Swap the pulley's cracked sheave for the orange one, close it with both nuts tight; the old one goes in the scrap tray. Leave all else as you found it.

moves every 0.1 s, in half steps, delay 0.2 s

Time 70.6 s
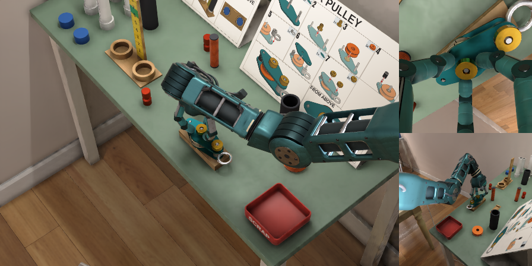C553 R492816489499600499440499420029t500477652i520511652m480511652e540765442

R500500500501560498500t500504498i494497497m506497497
R502498501500530500500t500508497i489494495m510494495
R502498501499504502500t500507498i490494496m509495496
R500498500500478500500i491495496
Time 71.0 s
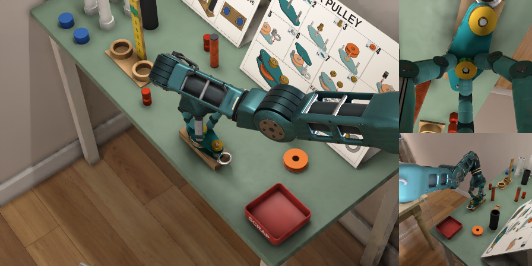C553 R492815489500600500408500460024t500480652i518510652m483510652e533751448

R500498500500458500500
R498500499500432500500
R499500502500412500500
R500500500500400500500
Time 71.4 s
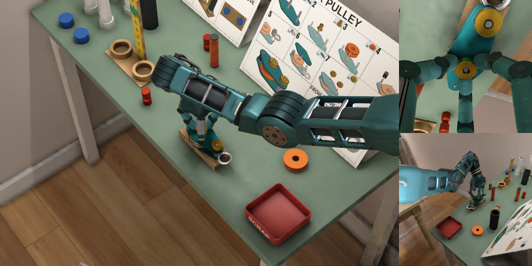C553 R492815489500600500417500444023t500481652i518510652m484510652e534754447

R500500500500398500500t500507497i489494495m509495496
R502500501500400500500t500508496i488493494m510494495
R502500501502400501500t500509496i487492493m511494494
R502500501502400501500m512494494
